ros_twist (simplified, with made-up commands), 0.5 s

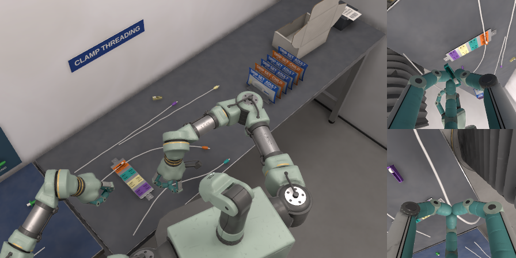R 360 30 107, -5 17 -98, -70 70 15, 2, tips 0 -8 133, 8 4 133, -8 4 132. L 404 233 168, 16 -50 -85, 96 29 0, 9, tips 0 15 147, 9 -7 145, -9 -7 145. Base. Camera -276 265 1368, 53 -27 -81, -44 -90 2

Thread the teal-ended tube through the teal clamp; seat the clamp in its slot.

right_twist: {linear: {x: 0.146, y: 0.023, z: 0.061}, angular: {x: 0.22, y: 0.07, z: -0.01}}
right_gripper: {position: 0.000}
right_thumb: {thumb_x: 0.000, thumb_y: 0.000, thumb_z: 0.000}
right_index: {index_x: 0.000, index_y: 0.000, index_z: 0.000}
right_middle: {middle_x: 0.000, middle_y: 0.000, middle_z: 0.000}
left_twist: {linear: {x: 0.000, y: 0.000, z: 0.000}, angular: {x: 0.00, y: 0.00, z: 0.00}}
left_gripper: {position: 0.000}
left_thumb: {thumb_x: 0.000, thumb_y: 0.000, thumb_z: 0.000}
left_index: {index_x: 0.000, index_y: 0.000, index_z: 0.000}
left_middle: {middle_x: 0.000, middle_y: 0.000, middle_z: 0.000}
cmd_vel: {linear: {x: 0.000, y: 0.000}, angular: {z: 0.000}}
